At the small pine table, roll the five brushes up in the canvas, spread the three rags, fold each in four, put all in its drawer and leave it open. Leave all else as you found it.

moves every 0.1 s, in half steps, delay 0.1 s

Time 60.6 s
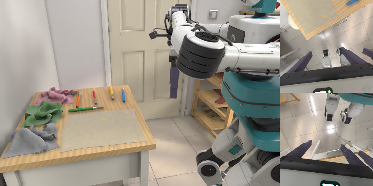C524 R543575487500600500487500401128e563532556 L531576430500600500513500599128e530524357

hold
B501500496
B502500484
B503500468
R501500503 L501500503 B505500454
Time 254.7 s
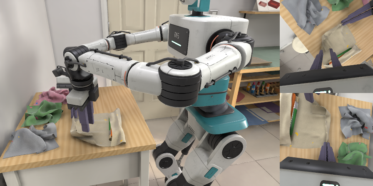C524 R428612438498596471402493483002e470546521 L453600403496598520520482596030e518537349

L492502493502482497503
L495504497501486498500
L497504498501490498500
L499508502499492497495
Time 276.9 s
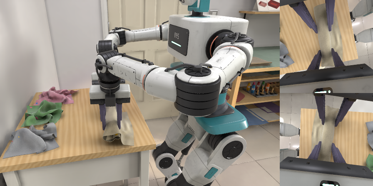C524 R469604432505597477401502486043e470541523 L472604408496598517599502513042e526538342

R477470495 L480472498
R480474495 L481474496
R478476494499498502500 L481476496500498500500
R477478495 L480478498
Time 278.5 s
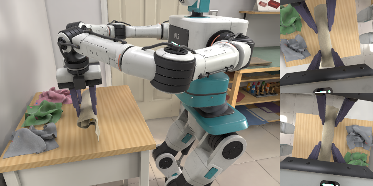C524 R448588427511597478402506479043e470533511 L452588404501598519598495520042e515530352

L499500502500500500500
hold
hold
hold
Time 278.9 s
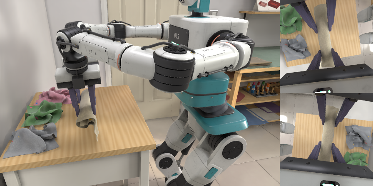C524 R447587427511597478402506479043e470532510 L452588404501598518598495520042e515530352

L502500501
hold
hold
hold
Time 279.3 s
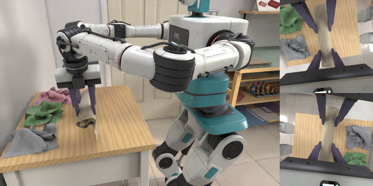C524 R447587427511597478402506479043e470532510 L452588404501598518598495520042e515530352

hold
hold
hold
hold
hold
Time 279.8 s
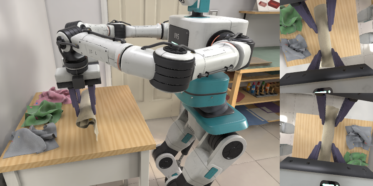C524 R447587427511597478402506479043e470532510 L452587404501598518598495520042e515530352

R502504501501500498500 L503504502501500498500
R504508500500500496500 L505508503501500494500
R507514500501502491500 L506514501502500489500
R509518501502502489500 L508518502503500488500
R509518501503500488500 L510518503503500488500
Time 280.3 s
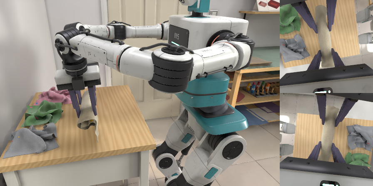C524 R448589427514597479403510479043e470533509 L453589404505598519598491520042e514531353

R511518502503500488500 L511518505503500488500
R512518503503500488500 L513518506504500486500
R513516501503500488500 L514516504504500486500
R515516502502500485500 L516516505504500486500
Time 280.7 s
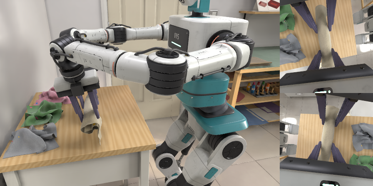C524 R451593428524595481404520479043e471536506 L455593405515597521596481520042e512533356

R515516502502500485500 L517516506505500484500
R517516503502500485500 L519516504504500481500
R518516501502500485500 L519514504503500483500
R519514504503500483500 L520514505503500483500
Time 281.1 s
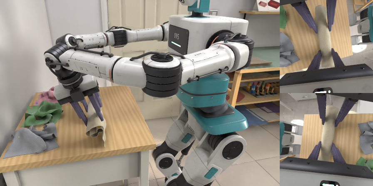C524 R454597429535592483407531480043e472539503 L459597406526594524593469519042e510536358

R519514504505500484500 L519514507505498484500
R519514504504500486500 L520512505505498484500
R520512502502500485500 L522510506503500483500
R521512504503500483500 L522510506503500483500
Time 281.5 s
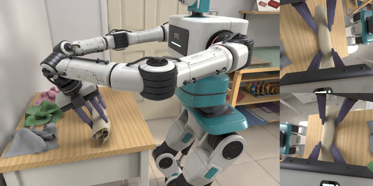C524 R458600430546588486412543480043e473541498 L463600407537589527588457519042e508539361

R521510504504500486500 L522510506503500483500
R517508503502500489500 L519508504503500488500
R511506502502500492500 L512506503502500492500
R504502500 L506504501
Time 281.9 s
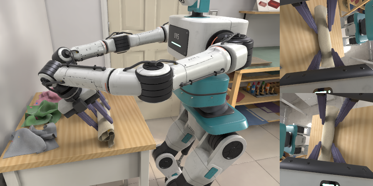C524 R463602431555582488417553481043e475544495 L468602408547584528583447518042e507542363

L502500501
hold
hold
hold
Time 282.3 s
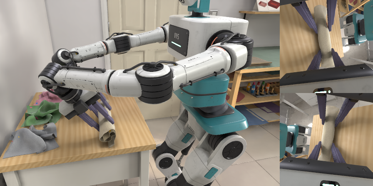C524 R463602431557582489418554481043e475544494 L468602408548583529582446518042e507542364

hold
hold
hold
hold
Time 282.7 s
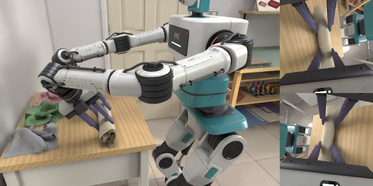C524 R463602431557582489418554481043e475544494 L468602408548583529582446518042e507542364

R501502498498500499514
R501502498498500499510
hold
hold
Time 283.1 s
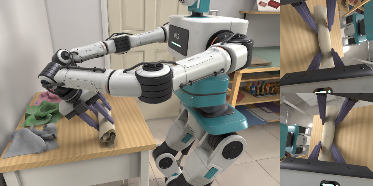C524 R463602431557581488418555481051e476544494 L468603408548583529582446518042e507542364

R499500502
hold
R500500500502500501513
R500500500501500503500
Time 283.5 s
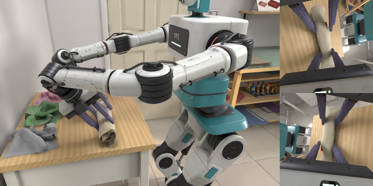C524 R463602431557581488418554481053e475544494 L468602408548583529582446518042e507542364

R500500500500500504514
R497500501498500511500
R498502499496500519500
R497502501493500526500
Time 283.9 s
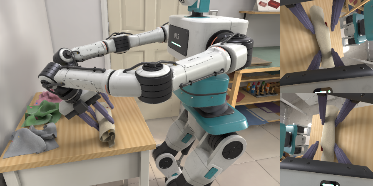C524 R463603431553584488416551481067e474544497 L468602408548583529582446518042e507542364

R497502501492500528500
R497500501493500531500
R498500499493500531500
R498500499492500528500
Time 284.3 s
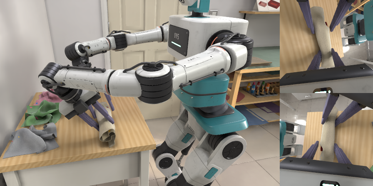C524 R462603431534593484407530479067e471543510 L468602408548583529582446518042e507542364

R498500499493500524500
R500500500496500519500
R500500500498500511500
R500500500498500503500
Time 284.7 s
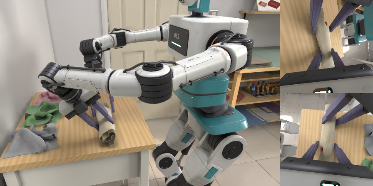C524 R462603431515597479403511478067e470542517 L468602408548583529582446518042e507542364

hold
R501500498500500500500
R501500498
hold
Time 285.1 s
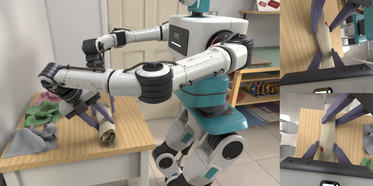C524 R462603430514597478403509478067e470542518 L468602408548583529582446518042e507542364

hold
hold
hold
hold
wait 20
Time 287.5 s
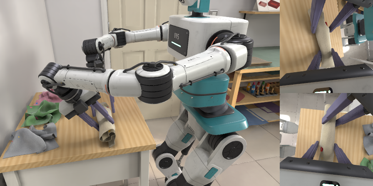C524 R462603430514597478403509478067e470542518 L468602408548583529582446518042e507542364

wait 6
R499488502
R500476504
R499464506
R499456506
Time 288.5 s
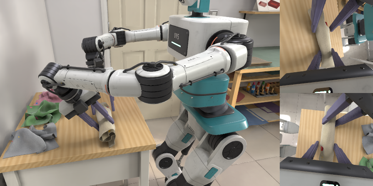C524 R462600431514597478403509478067e470541519 L468602408548583529582446518042e507542364

R498460508
R498470511 L502500501
R501482517 L504500500501500498500
R505492522500500500497 L509500501
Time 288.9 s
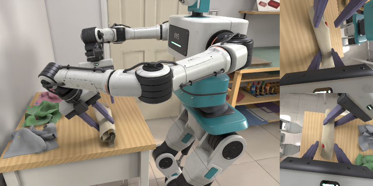C524 R462592433513597478403509478067e469537520 L468603408548583529582446518042e507542364

R511498528497500501500 L514498504499500497500
R515500533e501498545 L520498505500500496500e508496491
R521500539496500500500 L525498506
R525498541496500500497 L523500505502500497500
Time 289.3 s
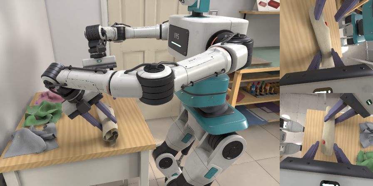C524 R464591439513596477403508478064e469536527 L471602409550582529581444518042e508542362

R525498541496500500500 L522500506
R524498538495500501497 L523500505500500496500
R523500535 L523500505501500494500
R522500530496500500497 L523502505503500495500
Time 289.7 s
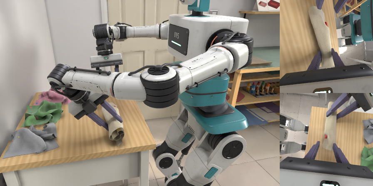C524 R469591447512595473403506478058e471537540 L477602410552580529580442518042e510543359

R518502525496500500500 L521502504502500497500
R517504522497500501497 L523502505500500496500
R516506519497500501500 L522502506
R516508519496500502497 L522504506501500498500
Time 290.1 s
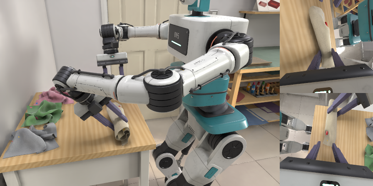C524 R473591453511595470403504478052e474538548 L482603411555578530578439517042e512545357

R516508519496500502500 L523506505
R517510518496500500497 L523508505
R516510517496500500500 L520510505
R514510515496500502497 L520512505501500498500
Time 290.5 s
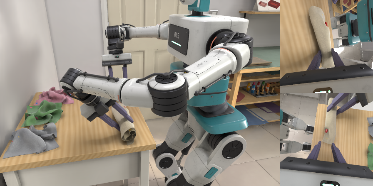C524 R477593457510594467402502478046e476540554 L487604412555578530577439517042e514546354

R513510513496500502500 L520512505e508500491
R512510512 L519512504
R506506509 L513508501
R502504504 L509506501
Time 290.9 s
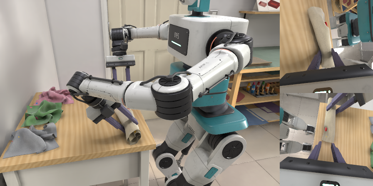C524 R480595460508593464402500478043e479542559 L491607413556577530577438517042e516547352

R502502501499500502500
R502500501499500502503 L502500501
L500500500
hold
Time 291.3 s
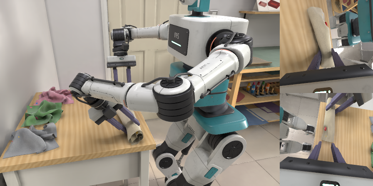C524 R480596461508593464402500478043e479542560 L492608413556577530577438517042e517547352

hold
R500500500500500500497
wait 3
L502498501500500500490
L502498501500500500510
L502496501
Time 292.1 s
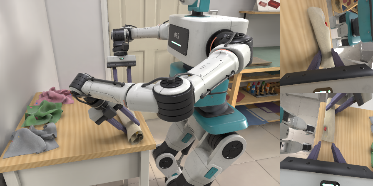C524 R480596461508593464402500478046e479542560 L492608413556577530577438517042e517547352

L502496501500500500515
L500496500
L498496499500500500503
L497496498
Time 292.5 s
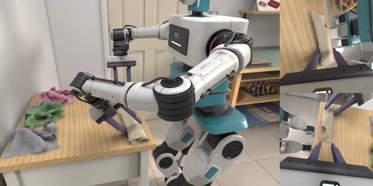C524 R480596461508593464402500478043e479542560 L493607413556577530577438517057e517547352

R500500500500500500503 L497496498
L494494499
L489494498500500500503
L488492497
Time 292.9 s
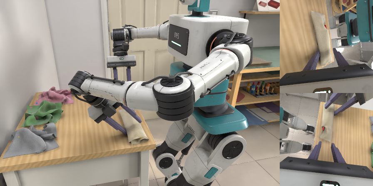C524 R480596461508593464402500478043e479542560 L492606413556577530577438517060e517546352

R500500500500500500497 L488488497
L489486498
L491486499501500503500
L492484502500498507500
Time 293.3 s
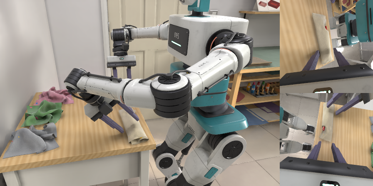C524 R480596461508593464402500478046e479542560 L489604413556577530577438517063e515545353

L495480504499498513503
L495474509499498521500
L494472513500498528500
L493472515497496531500
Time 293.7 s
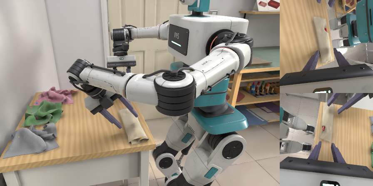C524 R480596461508593464402500478043e479542560 L488600413549582530581444518063e518542350

L494474513499496529496
R500500500500500500503 L495480511500498523500
L498488508500500516500
L500494504500500507500
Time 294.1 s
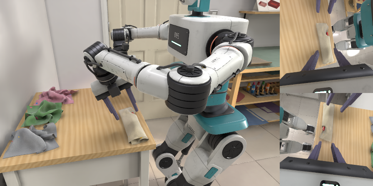C524 R480596461508593464402500478043e480542560 L486594416527591530592466521066e523539345

Le505494496
R498500499500500500503
R500502500500500500497
hold
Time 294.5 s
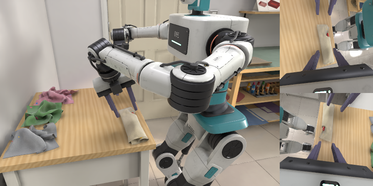C524 R480596461508593464402500478046e480542560 L486593417524592530593469521060e524537344

hold
hold
R500500500501502498496
R501500498501504498495
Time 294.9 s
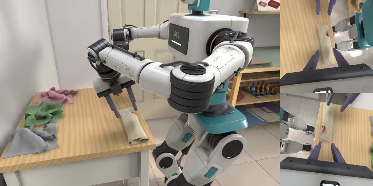C524 R480596461508593464402500478043e480542560 L486593417524592530593469521060e524537344

R502500497502508497500
R504500498503512495500
R505500496505516496500
R506502494506518494495
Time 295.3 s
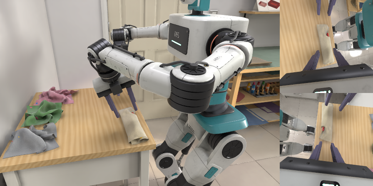C524 R481596461508593465402502483038e479542559 L486593417524592530593469521060e524537344

R506502494507522492500
R506502494507526492497
R507502492507528492500
R510504492508530491497
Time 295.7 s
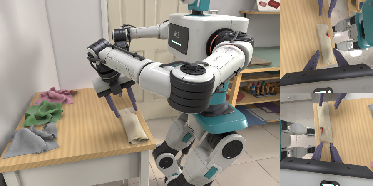C524 R482596459507595468400508501030e477541555 L486593417524592530593469521060e524537344

R510504492510532492500
R510502492510534492496
R508502491507534492500
R510504492507536492497
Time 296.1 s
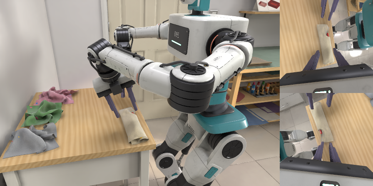C524 R484597457506596473404514526023e475541550 L486593417524592530593469521060e524537344

R511506490510536492500e488492477
R511506490510536492497
R508504491507536492500
R510504492506534494500
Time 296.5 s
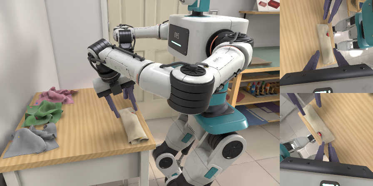C524 R486598455505597478416517552017e473540545 L486593417524592530593469521060e524538344

R510506492506534494500
R508506491506534494496
R507506492506532494500
R507504492505528496500
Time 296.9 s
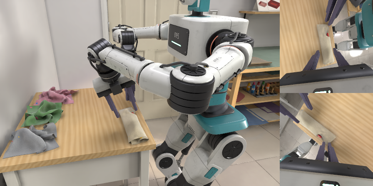C524 R488599453504598481434517573013e472540540 L486593417524592530593469521060e524538344

R506506494505526496500
R506506494502524497500
R506508494502520497500
R506508494502518497503
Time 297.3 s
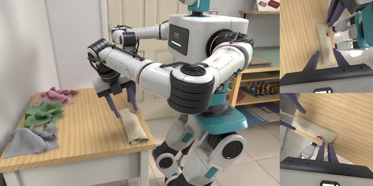C524 R490601452504598483451517586013e471540537 L486593417524592530593469521060e524538344

R505512496500520496500
R505514496499520497500
R503516495499518497500
R503516495501516498496
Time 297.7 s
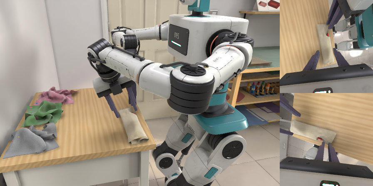C524 R491603451504599483465517592016e471542535 L486593417524592530593469521060e524538344

R502516497501514498500
R502516497501512498500
R501514498499510497506
R501512498
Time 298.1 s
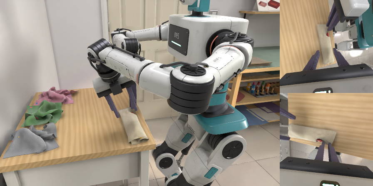C524 R491607450504599483475517595015e471544534 L486593417524592530593469521060e524538344

R501510498500502500500
R501510498
R499510497
R499510497
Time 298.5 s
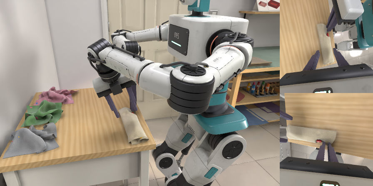C524 R492609450504599483478517596012e471546534 L486593417524592530593469521060e524538344

R501508498
R501508498
R500508500
R500508500
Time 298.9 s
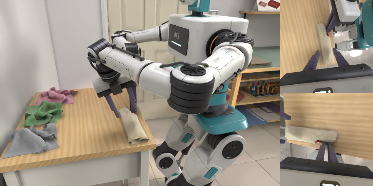C524 R492611449504599483478517596012e471547534 L486593417524592530593469521060e524538344

R500506500
R500506500
hold
hold
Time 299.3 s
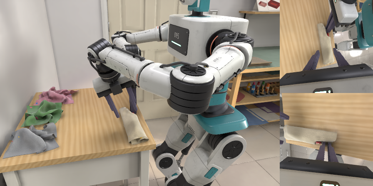C524 R492612449504598483478517596012e472548534 L486593417524592530593469521060e524538344

R500502500
hold
hold
hold
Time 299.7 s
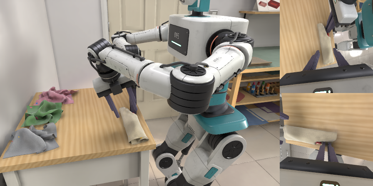C524 R491613449504599483478517596012e472548534 L486593417524592530593469521060e524538344

hold
hold
hold
hold
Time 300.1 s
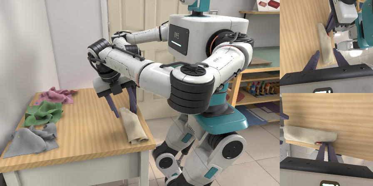C524 R491613449504599483478517596012e472548534 L486593417524592530593469521060e524538344

hold
hold
hold
hold
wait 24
